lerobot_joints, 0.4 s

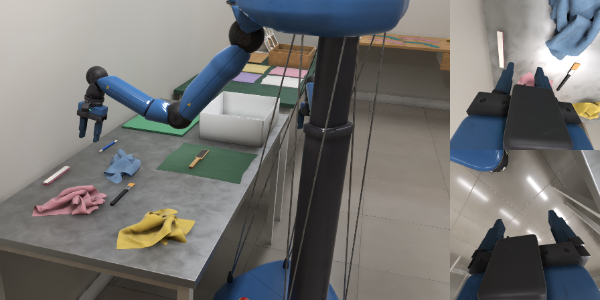R joints 39 -6 116 0 -110 -129, 319 -410 844, 0 0 -100, 100 0 0, 94. L joints 40 31 85 -5 -107 -96, 493 589 960, 6 17 -98, -80 -58 -15, 46. Torso joints 696. Base. Camera -1098 1247 1612, 72 -58 -38, -62 -78 4
{"right_j1.pos": 39.2, "right_j2.pos": -6.5, "right_j3.pos": 116.0, "right_j4.pos": 0.2, "right_j5.pos": -109.6, "right_j6.pos": -129.2, "right_grip.pos": 100, "left_j1.pos": 40.0, "left_j2.pos": 31.4, "left_j3.pos": 85.3, "left_j4.pos": -5.4, "left_j5.pos": -107.4, "left_j6.pos": -95.6, "left_grip.pos": 49, "t1.pos": 696.3, "forward.pos": 0.0, "left.pos": 0.0, "turn_left.pos": 0.0}

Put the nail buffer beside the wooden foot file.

{"right_j1.pos": 39.2, "right_j2.pos": -6.5, "right_j3.pos": 116.0, "right_j4.pos": 0.2, "right_j5.pos": -109.6, "right_j6.pos": -129.2, "right_grip.pos": 100, "left_j1.pos": 44.1, "left_j2.pos": 44.7, "left_j3.pos": 65.4, "left_j4.pos": -5.8, "left_j5.pos": -100.5, "left_j6.pos": -99.1, "left_grip.pos": 49, "t1.pos": 696.3, "forward.pos": 0.0, "left.pos": 0.1, "turn_left.pos": 0.0}
